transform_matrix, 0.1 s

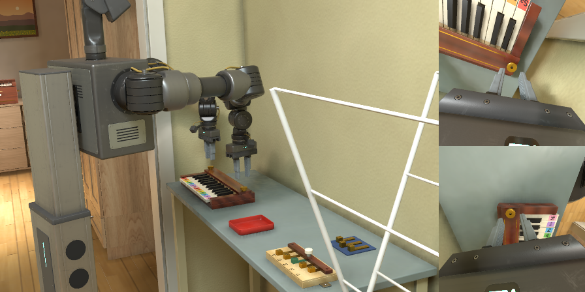R 566 -36 113, 0 0 -100, -100 2 0, 34. L 660 304 106, 0 0 -100, 11 99 0, 30. Base. Camera -664 -1612 677, 57 79 -22, 80 -59 -5
right matrix: -0.022 -1.000 0.002 0.566 -1.000 0.022 -0.003 -0.036 0.003 -0.002 -1.000 0.113; gripper: 0.034
left matrix: -0.994 0.111 -0.001 0.660 0.111 0.994 0.003 0.304 0.002 0.003 -1.000 0.106; gripper: 0.030
base: 0.000 0.000 0.000

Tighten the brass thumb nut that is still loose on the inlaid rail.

right matrix: -0.023 -1.000 -0.002 0.538 -1.000 0.023 -0.004 -0.048 0.004 0.002 -1.000 0.139
left matrix: -0.994 0.110 0.001 0.660 0.110 0.994 0.004 0.303 0.000 0.004 -1.000 0.107
